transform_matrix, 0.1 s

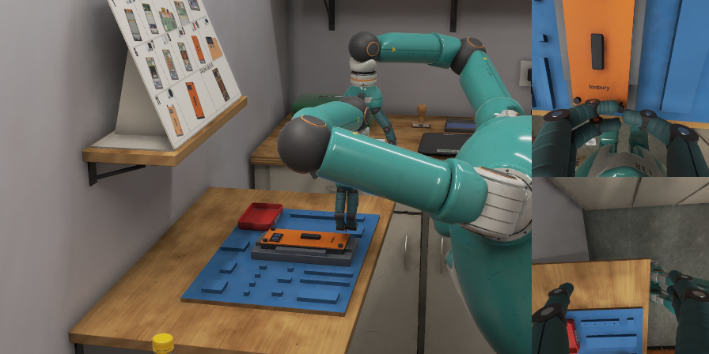R 378 -335 1030, 1 -1 -100, -100 0 -1, 126, tips 0 -75 146, 12 74 147, -12 74 147. L 352 23 955, 0 6 -100, 0 -100 -6, 2, tips 0 11 129, 12 -10 131, -12 -6 129. Base. Camera 89 1681 1602, 24 -92 -30, -97 -25 -2
right matrix: 0.004 -1.000 0.006 0.378 -1.000 -0.004 -0.009 -0.335 0.009 -0.006 -1.000 1.030; gripper: 0.126; thumb: 0.000 -0.075 0.146; index: 0.012 0.074 0.147; middle: -0.012 0.074 0.147
left matrix: 1.000 -0.001 0.003 0.352 -0.001 -0.998 0.061 0.023 0.002 -0.061 -0.998 0.955; gripper: 0.002; thumb: 0.000 0.011 0.129; index: 0.012 -0.010 0.131; middle: -0.012 -0.006 0.129
base: 0.000 0.000 0.000

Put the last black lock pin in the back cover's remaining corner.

left matrix: 1.000 0.008 0.007 0.353 0.007 -0.999 0.054 0.022 0.007 -0.054 -0.999 0.953; gripper: 0.000; thumb: 0.000 0.008 0.127; index: 0.012 -0.006 0.129
